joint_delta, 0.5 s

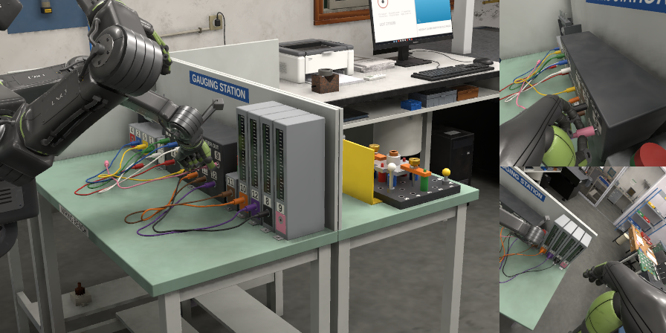R joints 142 49 -78 120 111 -105 75, 300 -167 441, 0 0 -100, 100 0 0, 96, tips 15 -12 123, 21 106 124, 4 106 125, -13 107 122, -28 104 102. L joints 94 12 -112 74 -119 92 -13, 622 129 94, 50 -5 -86, -1 -100 6, 0, tips 16 -36 105, 18 -58 107, 6 -44 65, -10 -41 58, -22 -40 52. Torso joints 379. Base. Camera -261 -1505 710, 50 81 -31, 85 -53 -3

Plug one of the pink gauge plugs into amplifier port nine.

R497500498498497501497500t500500500 L496495510460505475477499t504482489i504518489m500499498r500499499l500499498 B500500500
